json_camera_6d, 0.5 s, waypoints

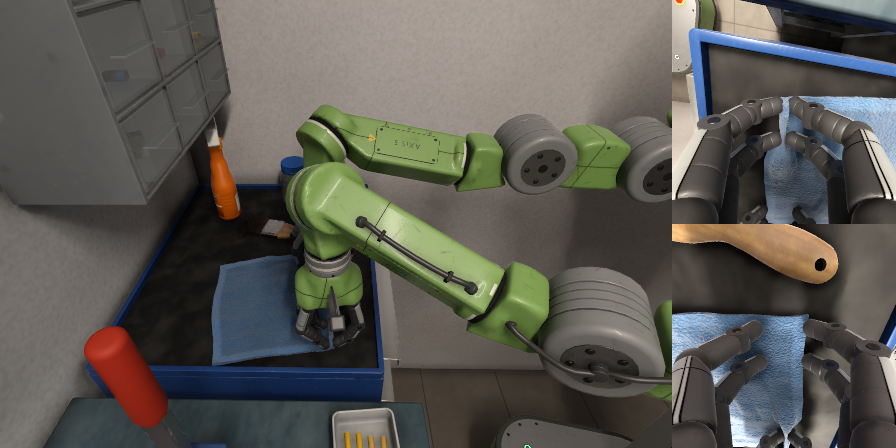R -26 68 706, -6 79 61, 99 -2 12, 35, tips 18 -26 146, 18 25 146, -18 25 146, -18 -25 146. L -9 169 577, 1 79 61, -99 8 -9, 1, tips 19 10 145, 18 -8 144, -18 -8 144, -18 9 144. Camera 502, -1 -79 -61
{"right": {"position": [-0.026, 0.068, 0.706], "rotation": [-0.108, -0.616, 0.780, 0.993, -0.023, 0.119], "gripper": 0.035, "thumb": [0.018, -0.026, 0.146], "index": [0.018, 0.025, 0.146], "middle": [-0.018, 0.025, 0.146], "ring": [-0.018, -0.025, 0.146]}, "left": {"position": [-0.009, 0.169, 0.577], "rotation": [0.121, 0.606, -0.786, -0.993, 0.083, -0.089], "gripper": 0.001, "thumb": [0.019, 0.010, 0.145], "index": [0.018, -0.008, 0.144], "middle": [-0.018, -0.008, 0.144], "ring": [-0.018, 0.009, 0.144]}}

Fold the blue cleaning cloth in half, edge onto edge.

{"right": {"position": [-0.031, 0.072, 0.708], "rotation": [-0.108, -0.616, 0.781, 0.993, -0.023, 0.119], "gripper": 0.001, "thumb": [0.018, -0.010, 0.141], "index": [0.018, 0.003, 0.138], "middle": [-0.018, 0.003, 0.138], "ring": [-0.018, -0.003, 0.139]}, "left": {"position": [-0.009, 0.170, 0.578], "rotation": [0.121, 0.607, -0.786, -0.993, 0.084, -0.088], "gripper": 0.000, "thumb": [0.018, -0.003, 0.138], "index": [0.018, 0.010, 0.135], "middle": [-0.018, 0.010, 0.135], "ring": [-0.018, -0.009, 0.135]}}
